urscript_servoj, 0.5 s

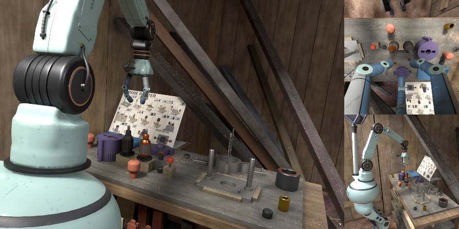R joints 7 11 107 1 54 -50, 432 -53 284, 0 -1 -100, 74 67 0, 42, tips 0 -29 146, 25 14 147, -25 14 147. Torso joints 277. Base. Camera -543 -317 422, 97 13 -18, 15 -98 9
servoj([0.1199, 0.1939, 1.8607, 0.0120, 0.9512, -0.8651])
rq_move(180)
set_thumb([0.000, -0.029, 0.146])
set_index([0.025, 0.014, 0.147])
set_middle([-0.025, 0.014, 0.147])
set_torso([0.277])
set_base([0.000, 0.000, 0.0000])

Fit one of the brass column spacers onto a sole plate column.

servoj([-0.1117, 0.2707, 1.9590, -0.0232, 0.7757, -0.6132])
rq_move(179)
set_index([0.025, 0.015, 0.147])
set_middle([-0.025, 0.015, 0.147])
